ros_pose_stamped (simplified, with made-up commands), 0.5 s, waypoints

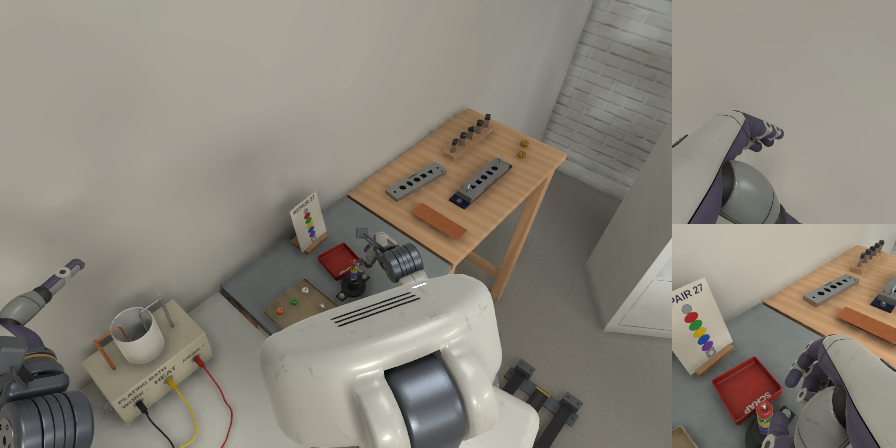R 390 -563 134, 54 11 -83, 19 -98 0, 15, tips 18 25 106, 17 68 108, 6 43 74, -10 40 66, -21 39 59. L 556 24 621, 51 -86 -3, -85 -50 -16, 96, tips 15 12 123, 21 -106 124, 4 -106 125, -13 -107 122, -28 -104 102. Base. Camera 22 145 1098, 37 -58 -73, -85 -53 0
right_pose: {position: {x: 0.3904, y: -0.5628, z: 0.1342}, orientation: {x: -0.953, y: -0.089, z: -0.288, w: 0.028}}
right_gripper: {position: 0.0153}
right_thumb: {thumb_x: 0.0175, thumb_y: 0.0253, thumb_z: 0.1061}
right_index: {index_x: 0.0171, index_y: 0.0681, index_z: 0.1079}
right_middle: {middle_x: 0.0061, middle_y: 0.0431, middle_z: 0.0737}
right_ring: {ring_x: -0.0097, ring_y: 0.0399, ring_z: 0.0660}
right_little: {little_x: -0.0211, little_y: 0.0389, little_z: 0.0593}
left_pose: {position: {x: 0.5558, y: 0.0242, z: 0.6205}, orientation: {x: 0.594, y: -0.404, z: 0.629, w: 0.297}}
left_gripper: {position: 0.0960}
left_thumb: {thumb_x: 0.0150, thumb_y: 0.0120, thumb_z: 0.1231}
left_index: {index_x: 0.0211, index_y: -0.1057, index_z: 0.1242}
left_middle: {middle_x: 0.0040, middle_y: -0.1062, middle_z: 0.1253}
left_ring: {ring_x: -0.0126, ring_y: -0.1069, ring_z: 0.1215}
left_little: {little_x: -0.0282, little_y: -0.1044, little_z: 0.1022}
base: {forward: 0.0000, left: 0.0000, turn_left: 0.000}

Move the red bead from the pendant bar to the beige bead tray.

right_pose: {position: {x: 0.4134, y: -0.5589, z: 0.0996}, orientation: {x: -0.951, y: -0.089, z: -0.294, w: 0.027}}
right_gripper: {position: 0.0158}
right_thumb: {thumb_x: 0.0170, thumb_y: 0.0251, thumb_z: 0.1058}
right_index: {index_x: 0.0169, index_y: 0.0680, index_z: 0.1079}
right_middle: {middle_x: 0.0061, middle_y: 0.0432, middle_z: 0.0734}
right_ring: {ring_x: -0.0097, ring_y: 0.0400, ring_z: 0.0662}
right_little: {little_x: -0.0209, little_y: 0.0391, little_z: 0.0586}
left_pose: {position: {x: 0.5555, y: 0.0240, z: 0.6206}, orientation: {x: 0.594, y: -0.404, z: 0.629, w: 0.296}}
